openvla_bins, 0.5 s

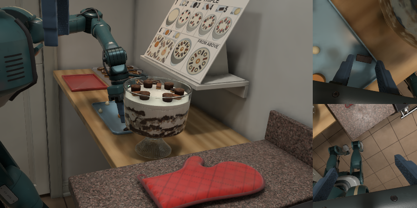R -177 -128 574, -7 93 35, 10 36 -93, 110. L -99 45 1103, 17 96 24, -41 29 -86, 42. Camera 487, 7 -94 -35

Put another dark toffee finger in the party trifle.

128 128 128 128 128 128 255 129 148 134 128 128 128 97
